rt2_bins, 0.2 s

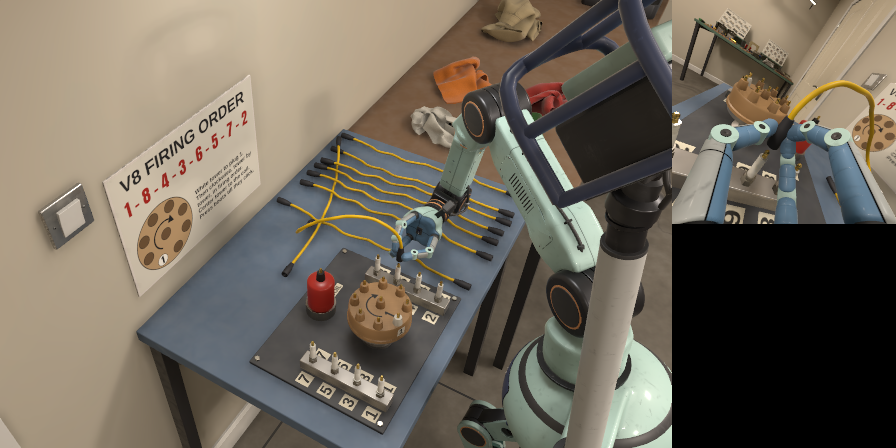R 348 -39 945, 6 100 5, 100 -6 5, 8, tips 0 -16 145, 7 8 141, -5 8 141. Base. Camera -7 830 1904, 37 -63 -69, -86 -52 1

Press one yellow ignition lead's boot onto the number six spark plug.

0 128 128 128 128 128 128 255 128 128 128 128 128 128 128 128 128 128 128 128
